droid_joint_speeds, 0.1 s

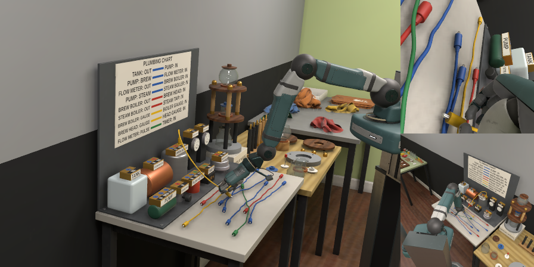R joints 10 70 98 -35 -45, 638 -111 21, 22 -47 -85, 91 42 0, 1, tips 18 35 104, 19 59 105, 6 43 72. Torso joints 779. Base. Camera 1185 1619 777, -23 -93 -27, -97 22 6

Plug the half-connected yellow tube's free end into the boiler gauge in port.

[0.01, 0.10, -0.14, 0.11, 0.03, 0.97, -0.008, -0.088, 0.046, -0.014, 0.105, 0.054, 0.000, 0.003, 0.035, 0.000, 0.000, 0.000, 0.00]
